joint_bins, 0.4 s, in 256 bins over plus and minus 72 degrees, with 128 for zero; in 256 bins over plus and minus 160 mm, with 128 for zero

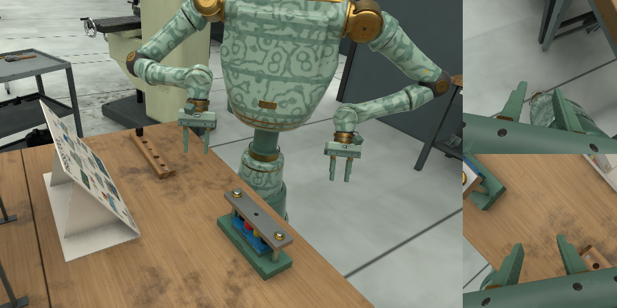R joints 23 47 -55 132 65 -107 -96, 324 -184 164, 29 8 -95, 26 -96 0, 50. L joints -12 64 -65 132 3 -82 -61, 171 280 65, 46 8 -88, 17 -99 -1, 39. Torso joints 512. Base. Camera 1174 89 699, -84 -16 -52, -23 97 8

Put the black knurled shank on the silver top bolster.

106 165 136 142 123 153 140 116 128 128 128 128 128 128 128 90 128 128 128 128
